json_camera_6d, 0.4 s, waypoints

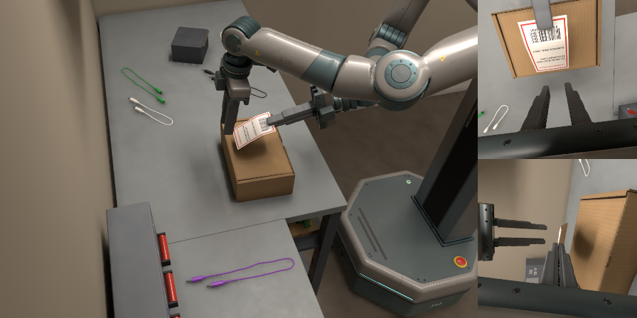R 88 -97 1187, -95 31 6, 25 61 75, 0. L -30 -89 1156, -14 68 71, 20 73 -66, 30. Base. Camera 983, 1 -67 -74
{"right": {"position": [0.088, -0.097, 1.187], "rotation": [-0.202, -0.729, 0.654, 0.247, 0.608, 0.755], "gripper": 0.000}, "left": {"position": [-0.030, -0.089, 1.156], "rotation": [0.969, -0.050, 0.243, 0.202, 0.727, -0.656], "gripper": 0.030}, "base": [0.000, 0.000, 0.000]}

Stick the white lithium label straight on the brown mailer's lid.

{"right": {"position": [0.089, -0.068, 1.210], "rotation": [-0.203, -0.731, 0.652, 0.248, 0.606, 0.756], "gripper": 0.000}, "left": {"position": [-0.021, -0.070, 1.179], "rotation": [0.969, -0.050, 0.244, 0.202, 0.728, -0.655], "gripper": 0.030}, "base": [0.000, 0.000, 0.000]}
